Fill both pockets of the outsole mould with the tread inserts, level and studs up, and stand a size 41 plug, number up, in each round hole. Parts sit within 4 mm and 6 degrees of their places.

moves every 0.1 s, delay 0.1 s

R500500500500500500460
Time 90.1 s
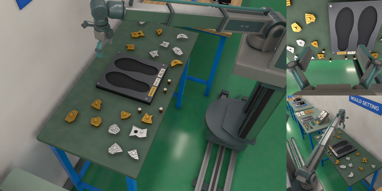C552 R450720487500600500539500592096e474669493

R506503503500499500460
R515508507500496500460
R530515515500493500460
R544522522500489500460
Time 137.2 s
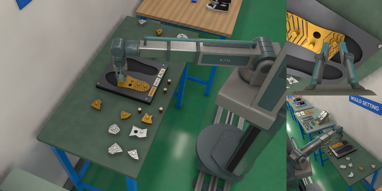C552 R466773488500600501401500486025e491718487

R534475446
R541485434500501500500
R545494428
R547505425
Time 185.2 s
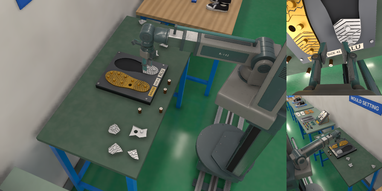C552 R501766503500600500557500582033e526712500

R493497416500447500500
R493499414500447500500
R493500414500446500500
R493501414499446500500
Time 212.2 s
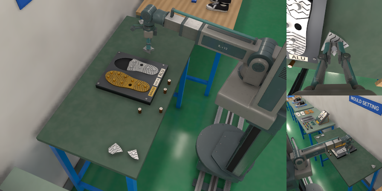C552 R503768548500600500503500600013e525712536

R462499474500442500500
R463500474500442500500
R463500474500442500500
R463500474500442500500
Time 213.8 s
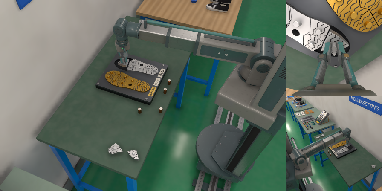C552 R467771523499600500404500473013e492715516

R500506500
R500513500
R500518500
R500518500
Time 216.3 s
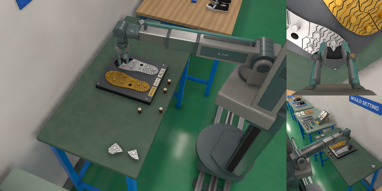C552 R467771520499600500404500473033e492715514

R497485426500501500500
R497493418
R497498415
R496500413499501500500
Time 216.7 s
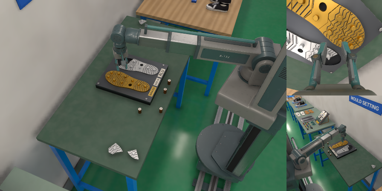C552 R466765500500600501403500474033e491710496

R496500413
R496500413499502500500
R497500413
R497500413
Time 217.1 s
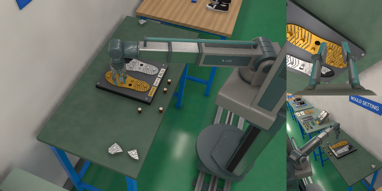C552 R465765472500600501403500475033e490710472

R497500413500501500500
R496500413
R496500413500501500500
R496501413499501500500
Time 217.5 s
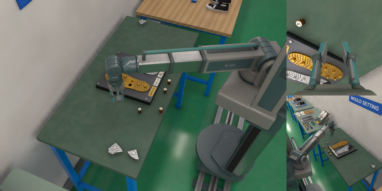C552 R463765445500600501403500476033e488710449

R496508413499501500500
R497515413499501500500
R497522415
R497524420499501500500
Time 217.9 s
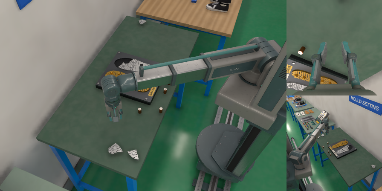C552 R462767418500600501403500477033e486711425

R497526432499501500500
R498528447
R499530467
R500531483
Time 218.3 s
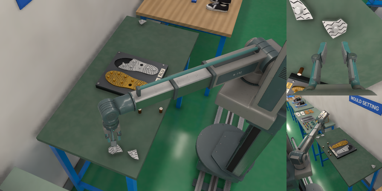C552 R461775395500600501402500478033e484718405

R500528493
R500522498
R500513499
R500507500
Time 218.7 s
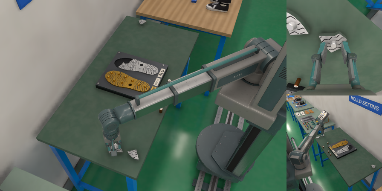C552 R461784391500600500402500479033e483726401

hold
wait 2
R500500500500500500467
hold
hold
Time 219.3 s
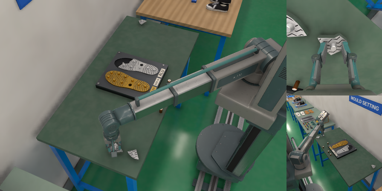C552 R461786391500600500402500478033e483727401

hold
hold
hold
hold
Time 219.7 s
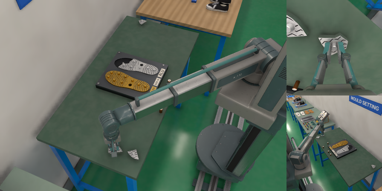C552 R461786391500600500402500478013e484727401

hold
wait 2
R500486500
R500472502
R501461512500499500500
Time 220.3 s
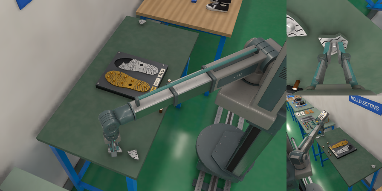C552 R461784391500600500402500478013e483727401

R502459526500497500500
R503462545500495500500
R505469561500492500500
R506477574500491500500
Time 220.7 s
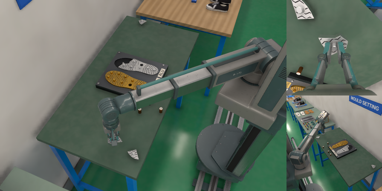C552 R461772399500600500403500475013e484716407

R506486581501489500500
R506493585501489500500
R506497586501489500500
R507499586500489500500
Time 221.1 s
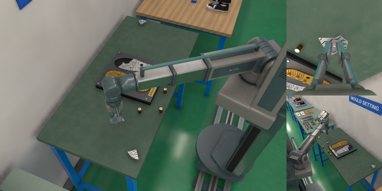C552 R463767424500600500407500464013e487711428

R507499586500489500500
R507500586500489500500
R507500587501489500500
R506500587501489500500
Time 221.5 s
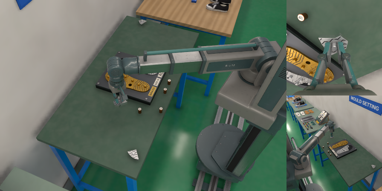C552 R465767451500600499412499453013e490711452

R506500587501489500500
R506499586501489500500
R507500586501489500500
R507499586501489500500
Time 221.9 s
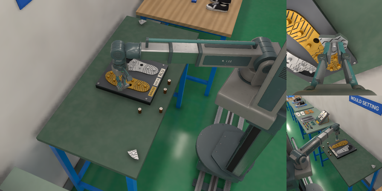C552 R467767479500600500418500443013e492711475

R507500586500489500500
R507500587500489500500
R507501586500489500500
R506504584501489500500
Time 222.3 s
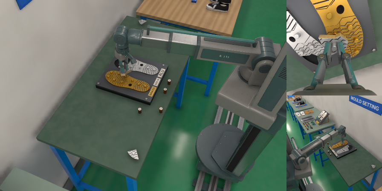C552 R470767506500600499425499433013e494711499

R506507579501489500500
R505510568501491500500
R504511553501493500500
R503509533
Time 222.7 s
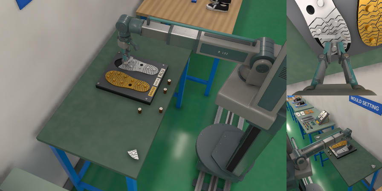C552 R471769530500600500433500426013e495713520

R501505517
hold
hold
hold
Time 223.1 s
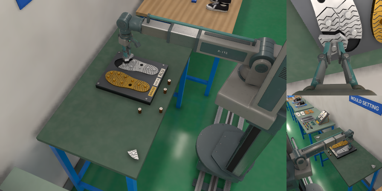C552 R472771536500600500435500424013e496715527

hold
R500507500
R500514500
R500518500
R500518500
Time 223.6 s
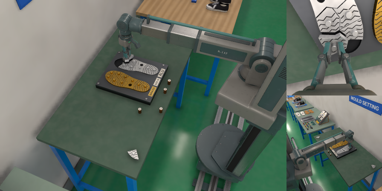C552 R472774536500600500435500424013e496716527

R500517500
R500517500
R501513500
hold
